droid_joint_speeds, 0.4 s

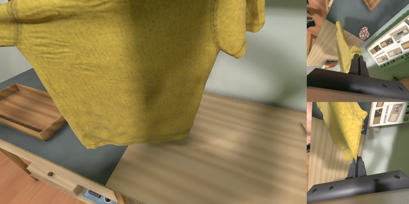R joints 154 41 -103 101 -65 94 -32, 395 -170 1300, 53 1 -85, 85 0 53, 3. L joints 96 64 -41 109 -71 98 144, 396 240 1249, 47 -48 -74, 87 13 47, 4. Torso joints 395. Base. Head -6 40. Camera 126 -9 1278, 76 -8 -64, -11 -99 0

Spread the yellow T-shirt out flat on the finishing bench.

[-0.01, -0.01, -0.01, -0.01, -0.01, -0.01, -0.01, 0.97, -0.01, -0.01, -0.01, -0.01, -0.01, 0.00, -0.01, 0.97, 0.000, -0.166, 0.000, 0.000, 0.00, 0.00]
